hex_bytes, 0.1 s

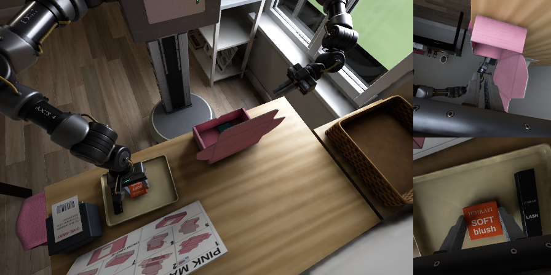R -222 698 130, 8 97 -23, -94 0 -35, 55. L 296 555 468, -84 38 -39, 42 1 -91, 10. Base. Camera 720, 4 90 44, 100 -4 0

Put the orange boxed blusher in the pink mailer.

8127F87AA800800800856800800800800800800E8E800800800
